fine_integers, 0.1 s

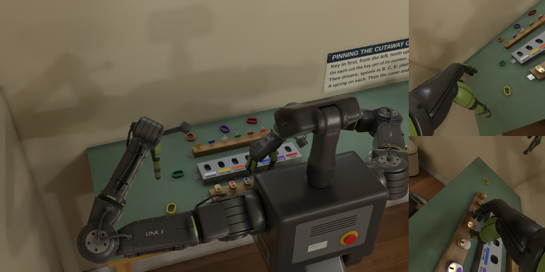R 367 -3 870, 0 0 -100, -1 100 0, 29, tips 15 25 124, 24 69 126, 6 69 125, -10 40 66, -21 39 60. L 351 349 1030, 0 0 -100, -100 0 0, 96, tips 15 12 123, 24 -105 124, 6 -106 125, -10 -40 66, -21 -39 59. Base. Camera -745 488 1998, 75 -20 -63, -29 -96 -4
36709,-327,86999,85,-31384,18,2940,1500,2463,12432,2374,6917,12557,601,6888,12537,-954,4029,6628,-2087,3894,5985,35142,34902,103015,22197,-22189,13,9600,1505,1229,12299,2398,-10536,12436,592,-10616,12531,-983,-4001,6622,-2121,-3905,5946,0,0,0

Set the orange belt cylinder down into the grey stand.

36745,-329,86708,87,-31382,32,2967,1513,2449,12433,2371,6924,12555,598,6908,12544,-959,4032,6554,-2066,3895,5991,35136,34907,103006,22195,-22188,15,9600,1500,1195,12309,2404,-10542,12434,598,-10618,12530,-992,-3991,6568,-2068,-3887,5949,-14,2,-1
